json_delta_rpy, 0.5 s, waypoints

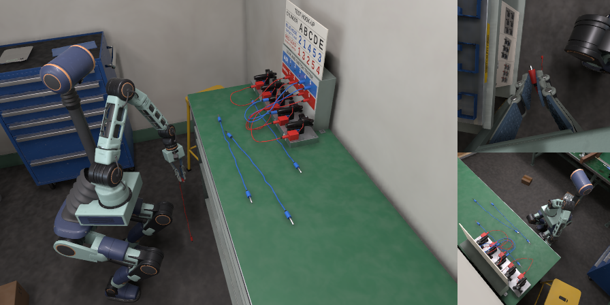R 263 289 502, 15 -17 -97, -77 -64 -1, 11. Base. Camera 669 -1027 1772, -8 76 -64, 100 6 -6

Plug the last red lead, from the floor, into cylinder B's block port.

{"arm": {"position": {"x": -0.9, "y": 0.8, "z": 36.9}, "rotation": {"roll": -0.6, "pitch": 0.1, "yaw": 1.6}, "grip": 0.00}, "base": {"forward": 0.3, "left": 0.1, "turn_left": 0.0}}
